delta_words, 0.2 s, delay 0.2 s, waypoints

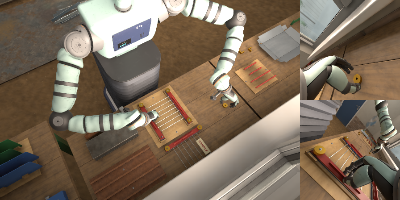R 7 969 347, 1 100 1, 86 -1 52, 0, tips 13 30 104, 23 42 105, 5 44 105. L 406 969 438, -1 100 -1, -95 0 32, 38, tips 13 -14 104, 21 -65 106, 5 -65 105. Base. Camera 1001, 0 90 43, 100 0 0

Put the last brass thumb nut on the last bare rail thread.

R left 1 down 2 tipnear 1 close 1t500520492i492488493m500494497 L right 2 down 14 open 1t501500500i500500499m500500500 B500500500
